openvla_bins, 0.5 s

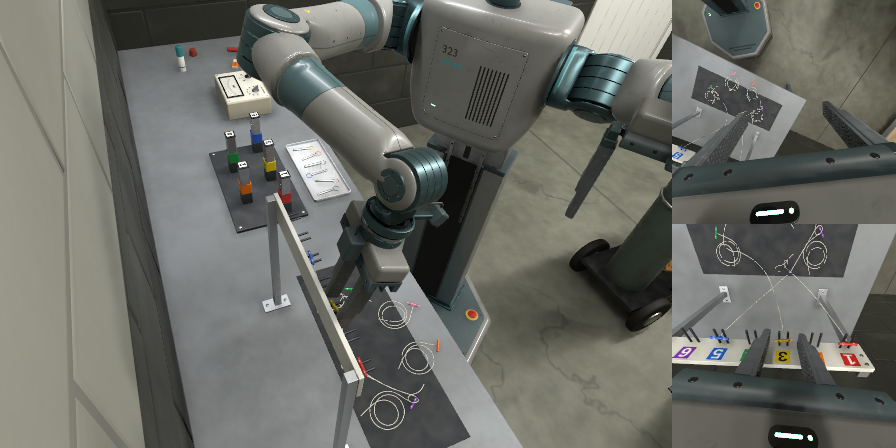R 3 127 727, -34 70 63, 26 71 -65, 46. L 384 6 613, -5 68 73, 84 43 -34, 128. Camera 921, 5 -69 -72

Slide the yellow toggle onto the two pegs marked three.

145 98 104 129 128 128 144 128 128 128 128 128 128 255
